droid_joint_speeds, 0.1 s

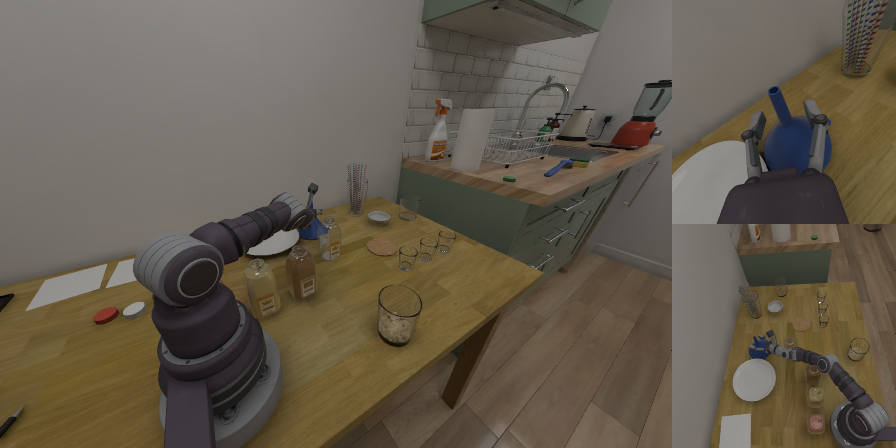R joints -29 88 36 51 -11 -16 -46, 339 397 827, 50 81 -31, 85 -52 0, 51. Camera 47 -262 1155, 45 76 -47, 86 -51 0

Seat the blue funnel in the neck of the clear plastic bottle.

[0.00, -0.01, 0.00, 0.02, 0.00, -0.01, 0.00, 0.45]
